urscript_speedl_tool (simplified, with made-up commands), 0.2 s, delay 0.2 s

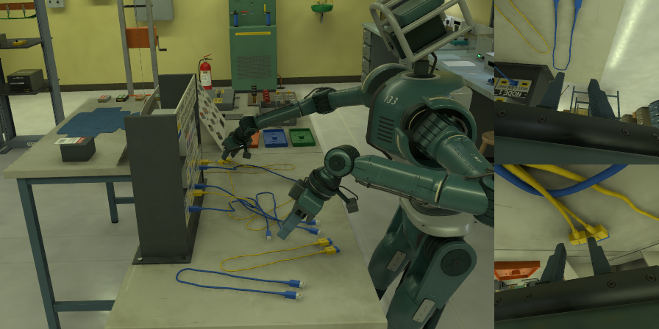R -100 729 1958, -41 75 52, -79 0 -61, 34. L 67 556 1015, -56 82 15, -26 -1 -97, 37. Base. Camera 1615, -1 37 93, 100 3 0

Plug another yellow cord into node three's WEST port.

right: speedl(in_tool([-0.005, 0.003, -0.076, 0.00, 0.00, 0.00]), a=5)
right: rq_move(175)
left: speedl(in_tool([0.000, 0.000, 0.000, 0.00, 0.00, 0.00]), a=5)
left: rq_move(168)
set_base([0.002, 0.000, 0.00])
